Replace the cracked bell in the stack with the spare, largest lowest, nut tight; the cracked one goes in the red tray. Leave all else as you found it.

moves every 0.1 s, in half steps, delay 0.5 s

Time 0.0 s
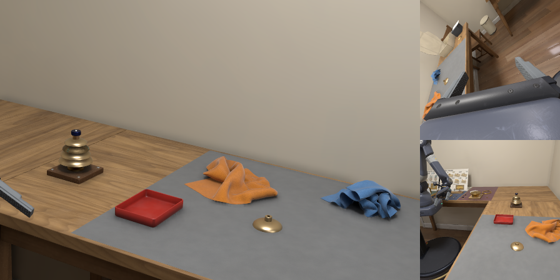C518 R438619471586546476457540419110e379513456

hold
B503498500
B511492500
B521485500
B531478500
B538472500
B545467500
B549465500
B551464500
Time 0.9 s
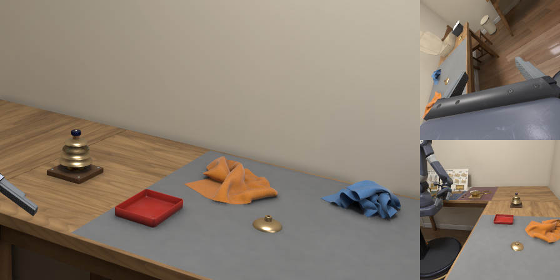C518 R441619473586546477457540419110e381513457

B550464499
B548465499
B544468500
B536474500
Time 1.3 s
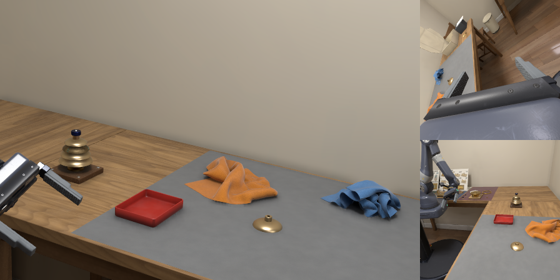C518 R457619488586546477457540419110e396513470

B527481500
B517488500
B508494500
R497498497
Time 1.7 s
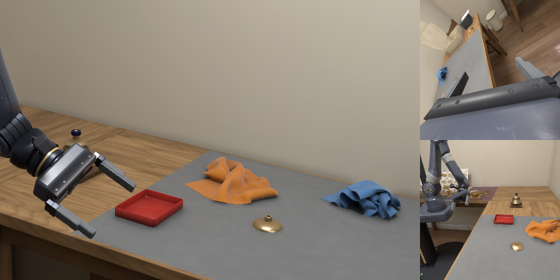C518 R477619505586546476456539419110e416513488

hold
hold
hold
hold
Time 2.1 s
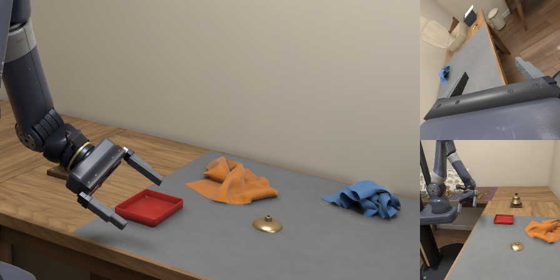C518 R487619514586546476456539419110e427513499

R500500500503502500500
R501500504507506499500
R502498512513510497500
R502500519521514493500
R503500526528520493500
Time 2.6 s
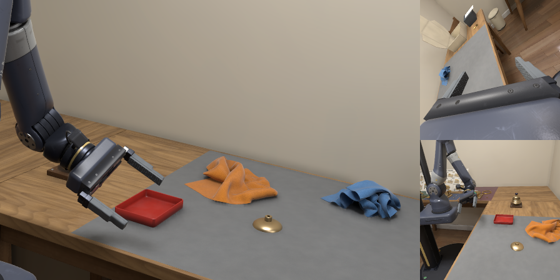C518 R487619514586546476457539419110e427513499

R504500533536526494500
R502500540542532491500
R499502545548538489500
R498504551552540488500
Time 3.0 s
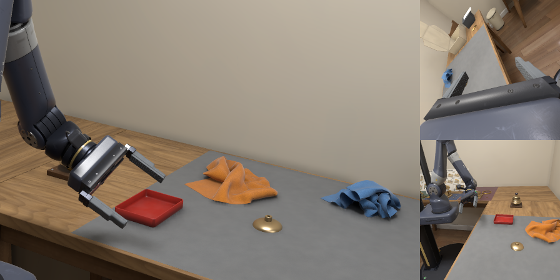C518 R487619516585546475453546425110e428513499

R495504556558544488500
R491504562562550487500
R488506570565556488500
R485508572565558488500
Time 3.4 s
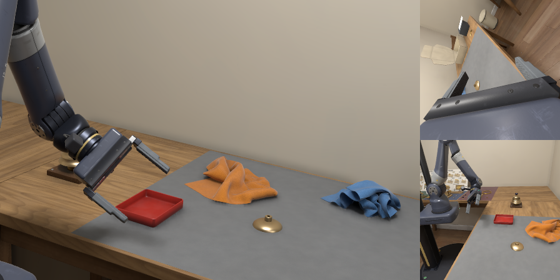C518 R487619524582549470443567453110e428515503

R480508579567560486500
R473506584568564488500
R469506585566566489500
R465506589566570492500
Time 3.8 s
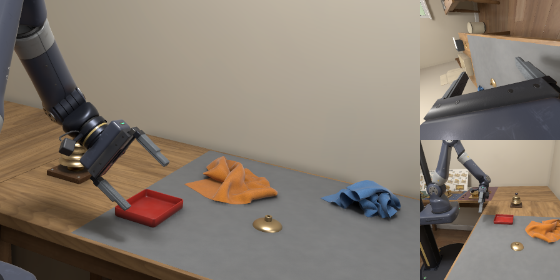C518 R485620537575556466443582509110e429518508

R460506593565572493500
R457502595561574496500
R453500594557572500500
R450496593554572502500
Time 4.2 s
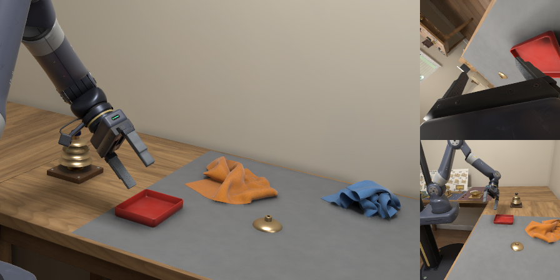C518 R480622555563568464469565570110e429522516

R446492591548572505500
R445490587543568508500
R445488581539564509500
R446484576535562510500
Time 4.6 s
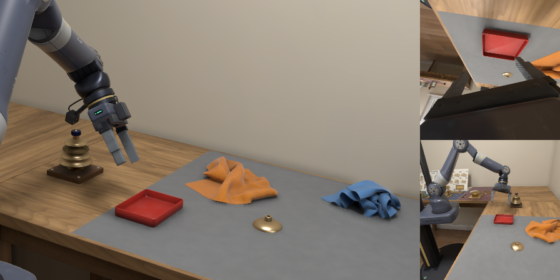C518 R471623575547582469519525595110e429527523

R446482570531558513500
R453482562526550515500
R455482555520546515500
R459480547517540512500
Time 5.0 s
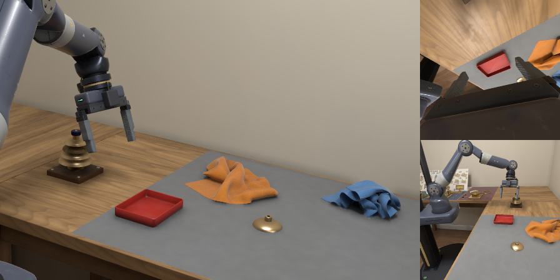C518 R458621595529593479566496575110e428533529

R462482539515534511500
R471482531512528511500
R476486525509522511500
R483490517506516508500
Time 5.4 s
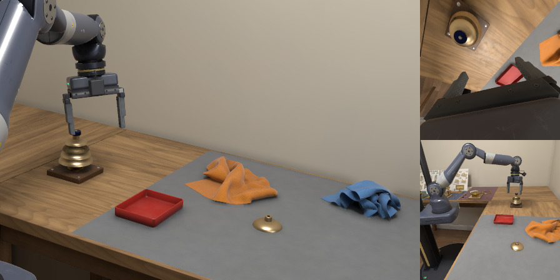C518 R447618610513599490591492540110e428538534

R489494509504510505500
R495496504
hold
hold
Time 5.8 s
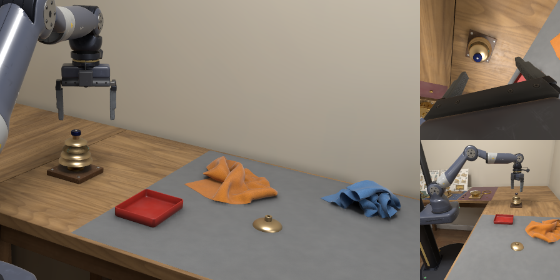C518 R439614619503600498599497515110e427541537

hold
hold
R502498496
R502496496
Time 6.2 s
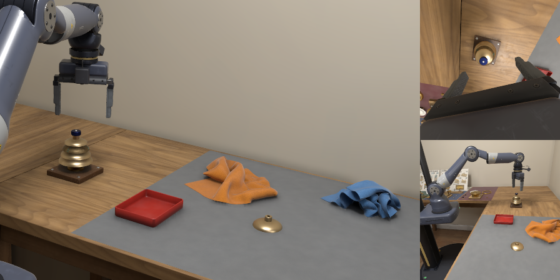C518 R437613621500600500600500509110e426542538

R502496496
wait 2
R499500498500500500460
R490514500500498500460
R481530502500496500460
R478540502500496500460
